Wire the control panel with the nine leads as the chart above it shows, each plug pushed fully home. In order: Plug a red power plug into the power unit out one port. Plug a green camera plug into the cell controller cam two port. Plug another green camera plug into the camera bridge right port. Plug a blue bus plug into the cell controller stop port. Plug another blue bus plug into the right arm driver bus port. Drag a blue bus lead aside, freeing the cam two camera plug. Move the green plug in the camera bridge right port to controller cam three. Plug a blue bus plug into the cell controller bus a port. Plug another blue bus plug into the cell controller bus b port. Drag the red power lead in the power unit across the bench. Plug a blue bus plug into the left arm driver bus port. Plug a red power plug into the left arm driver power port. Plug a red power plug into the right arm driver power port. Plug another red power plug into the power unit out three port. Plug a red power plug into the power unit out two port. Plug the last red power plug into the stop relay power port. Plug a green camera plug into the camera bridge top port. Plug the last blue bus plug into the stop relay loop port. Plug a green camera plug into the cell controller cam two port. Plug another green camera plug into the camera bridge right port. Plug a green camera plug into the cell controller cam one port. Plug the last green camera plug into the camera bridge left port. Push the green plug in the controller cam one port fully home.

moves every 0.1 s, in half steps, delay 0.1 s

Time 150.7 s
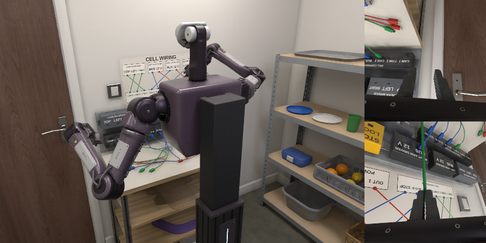C521 R496591649434570528461500408003e599575595 L382648549478564573404500472031e434638443

hold
hold
hold
hold
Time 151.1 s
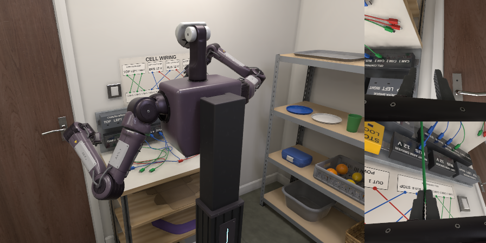C521 R496591649434570528461500408003e599575596 L382648549478564573404500472031e434638443

hold
hold
hold
hold
